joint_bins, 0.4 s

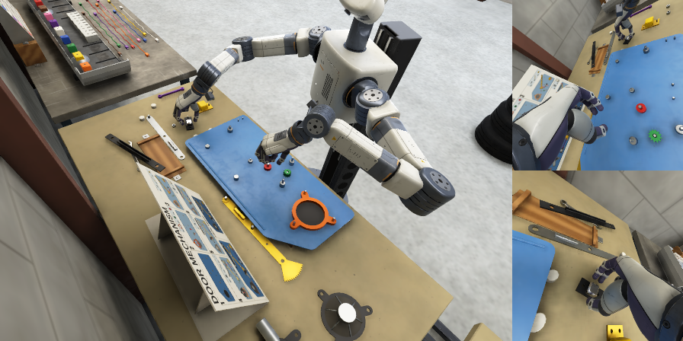R joints 72 28 -72 88 44 -78 55, 660 -95 29, 0 0 -100, 100 4 0, 38, tips 15 20 125, 24 73 125, 6 73 125, -10 40 66, -21 39 60. L joints 73 87 -53 132 90 -71 21, 419 300 164, 0 0 -100, -91 42 0, 27, tips 15 -26 124, 24 -67 126, 6 -67 125, -10 -40 66, -21 -39 59. Torso joints 616. Base. Camera 649 852 826, -20 -61 -77, -97 24 6

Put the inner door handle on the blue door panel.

126 128 127 127 126 130 128 101 128 128 128 128 128 128 128 128 128 128 128 128 128 128 128 128 128 128 128 128 128 128 70 128 128 128 128 128 128 128 128 128 128 128 128 128 128 128 128 128 128 128
